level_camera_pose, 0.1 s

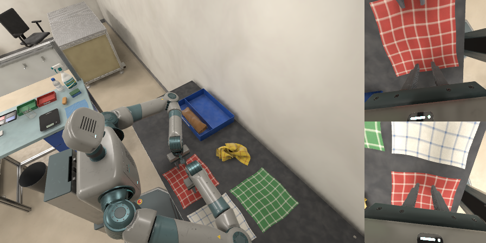R -55 1105 394, 1 100 0, -86 1 -50, 40. L -154 1100 547, -1 100 0, -86 -1 -51, 40. Base. Camera 1150, -10 77 63, 99 13 0
R486776348501600500414501450040 L461775387499600500414499449040 B500500500

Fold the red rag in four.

R486780348501600500414500449040 L462780387500600500414500449040
